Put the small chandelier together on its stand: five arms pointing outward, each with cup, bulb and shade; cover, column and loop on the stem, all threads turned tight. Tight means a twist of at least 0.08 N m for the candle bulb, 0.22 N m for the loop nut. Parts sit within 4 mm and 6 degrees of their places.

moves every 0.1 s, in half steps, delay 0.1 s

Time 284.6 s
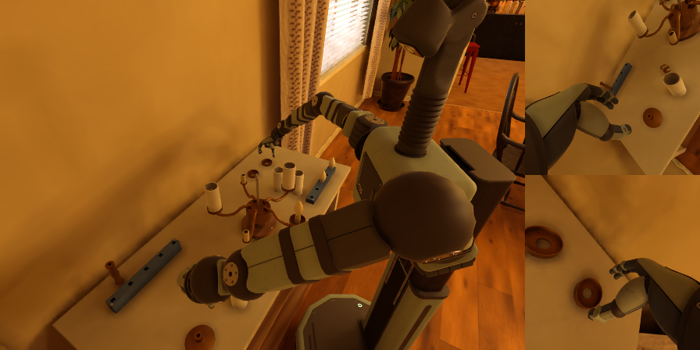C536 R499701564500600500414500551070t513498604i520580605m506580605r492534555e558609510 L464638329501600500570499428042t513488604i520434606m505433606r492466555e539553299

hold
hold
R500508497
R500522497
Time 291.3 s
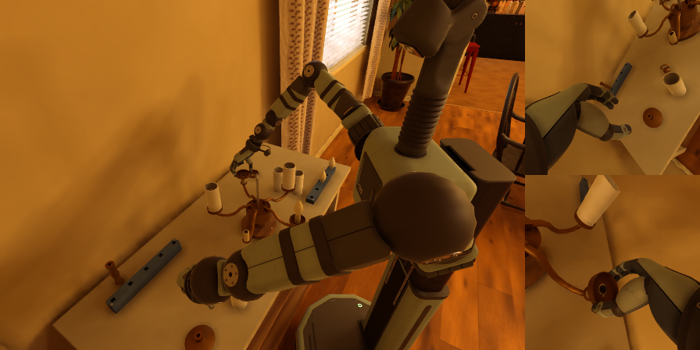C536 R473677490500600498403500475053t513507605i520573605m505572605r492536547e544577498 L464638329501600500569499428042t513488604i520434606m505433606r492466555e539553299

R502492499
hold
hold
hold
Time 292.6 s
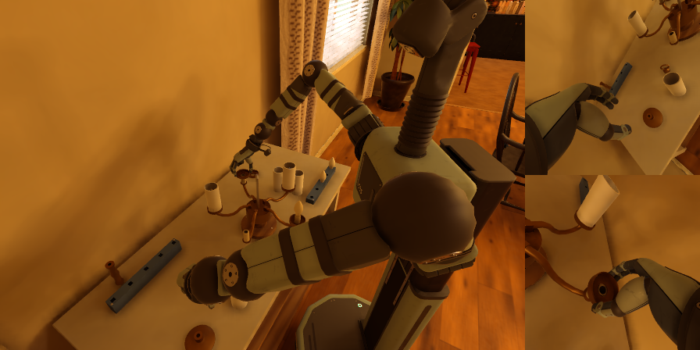C536 R473676489501600498403500475053t513507605i520573605m506572605r492536547e544576498 L464638329501600500569499428042t513488604i520434606m505433606r492466555e539553299

R503510500
R502510499
R502508499
R503508498
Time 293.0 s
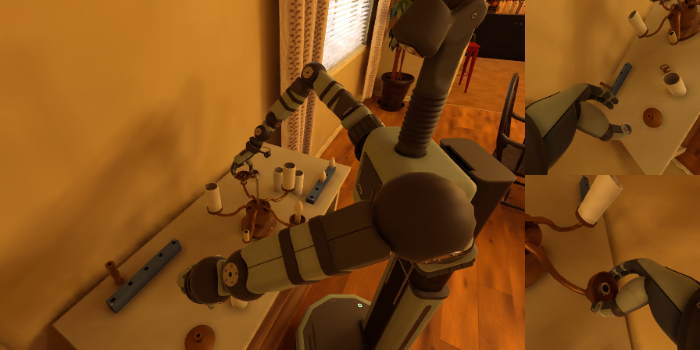C536 R473679490500600498403500475053t514507605i520573605m506572605r492536547e543578498 L464638329501600500570499428042t513488604i520434606m505433606r492466555e539553299

R503510498
R502508499
R502508499
R503510500
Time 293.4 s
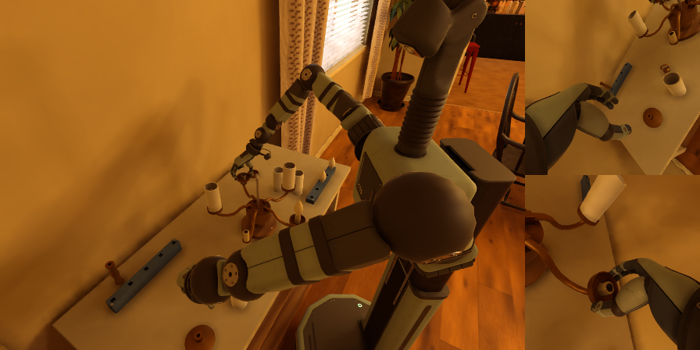C536 R473681489500600498403500475053t514507605i520573605m506572605r492536547e543579498 L464638329501600500569499428042t513488604i520434606m505433606r492466555e539553299

R503510500
R502508499t500525496i498487499
R503508498
R503508498
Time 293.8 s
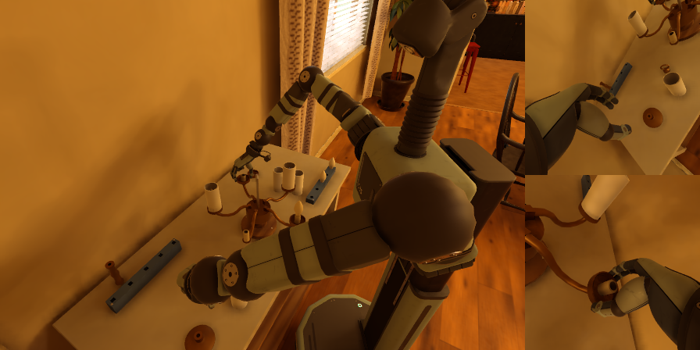C536 R473684490500600498403500475053t514507605i520573605m506572605r492536547e542581498 L464638329501600500569499428042t513488604i520434606m505433606r492466555e539553299

R502508499
R502510499
R502510499
R503498500
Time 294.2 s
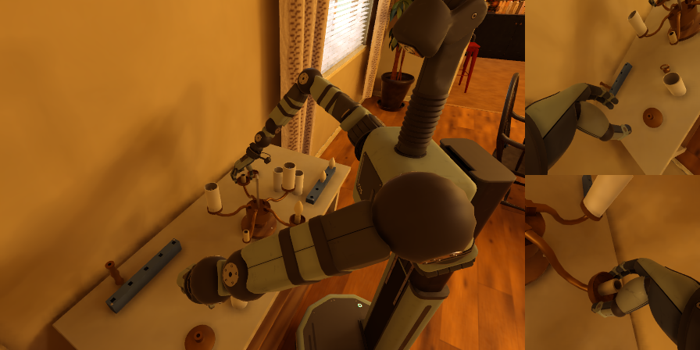C536 R473686489500600498403500475053t513507605i519573605m505572605r492536547e541583498 L464638329501600500569499428042t513488604i520434606m505433606r492466555e539553299

hold
hold
hold
hold
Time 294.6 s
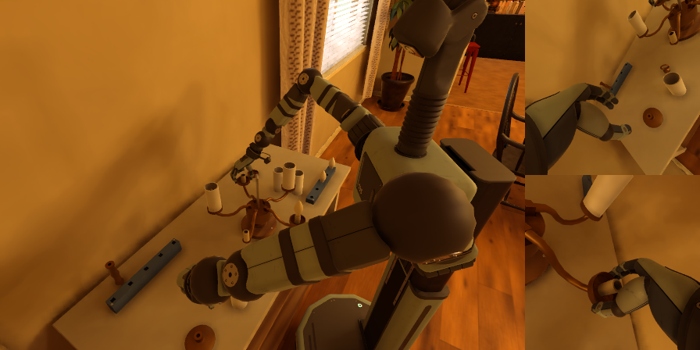C536 R473686489500600498403500475053t513507605i519572605m505572605r492536547e541583498 L464639329501600500570499428042t513488604i520434606m505433606r492466555e539553299

hold
R503498500t500519498i500491500m500491499
R503496500t500507500i500497500m500497500
Rt500499500i499500500m500501500
R502492499i499500500
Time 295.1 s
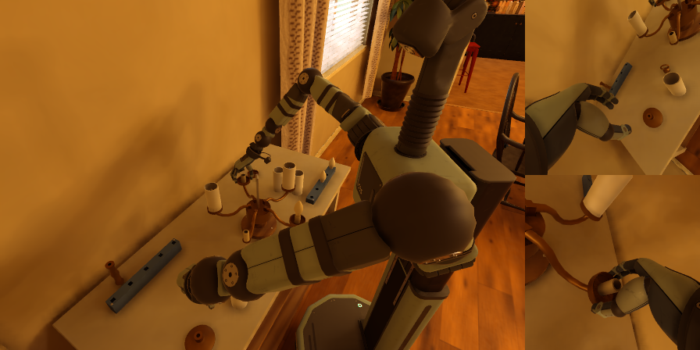C536 R473685490500600498403500475055t513506605i520573605m505572605r492536547e541582498 L464639329501600500570499428042t513488604i520434606m505433606r492466555e539553299

R503484498i500501500
R503474498t500499500i500501500m500501500
R506458498500498500500t500498500i500503500m500503500
R513444500499496498500t500493500i500506500m500507500r500499502
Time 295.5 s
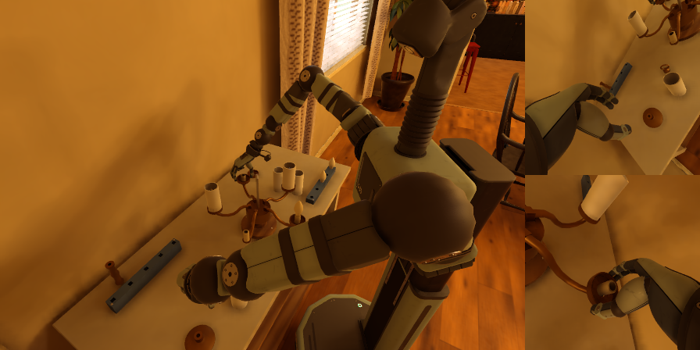C536 R473682489500600498403500475058t513504605i519575605m505574605r492536547e542580498 L464638329501600500569499428042t513488604i520434606m505433606r492466555e539553299

R529440506500490500500t500494500m500506500r500498505
R551444512500484500500r500498506
R579460519500478500500r500499505
R599478526500470500500r500500503
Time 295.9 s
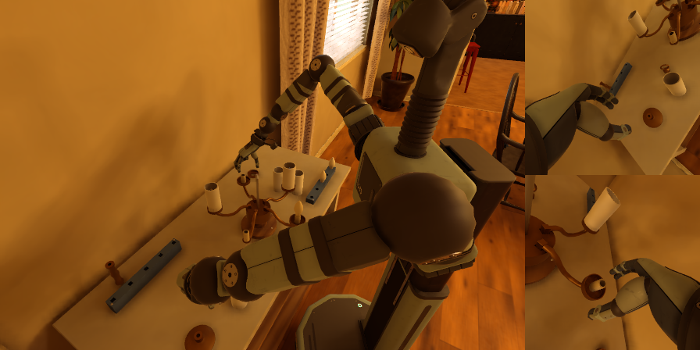C536 R481670492501600498406500467070t513498605i519580605m506580605r492534552e550572499 L464639329501600500569499428042t513488604i520434606m505433606r492466555e539553299

R614492529500464500500t500501500r500500502e540470497
R624498532500462500500e507464480
R628500534502462499500r500500501e485470474
R627500533502462499500e476488481
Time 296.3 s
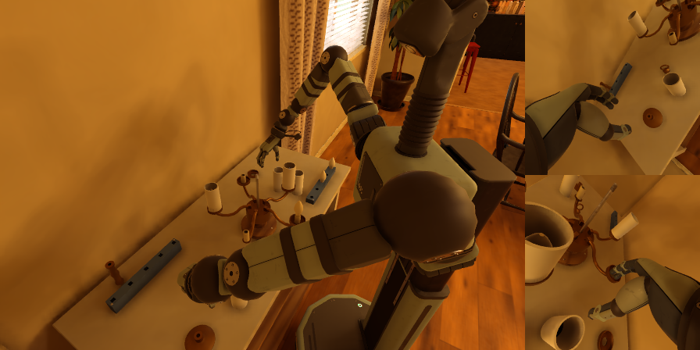C536 R509668499501600499419500441069t513499605i519580605m506580605r492534555e558563497 L465638329501600500570499428042t513488604i520434606m505433606r492466555e539553299

R627504533500462500500e479506496
R625512534500462500500e487520510
R622524533501460502500e500534523
R620536533501460502500
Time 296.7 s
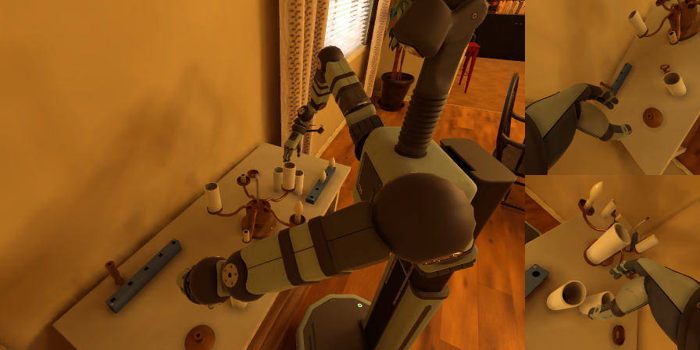C536 R532670506501600500437500423069t513499605i519580605m506580605r492534555e556564496 L464638329501600500569499428042t513488604i520434606m505433606r492466555e539553299

R616546531500462500500
R610552527500464500500
R597550523500468500500
R579540519500472500500
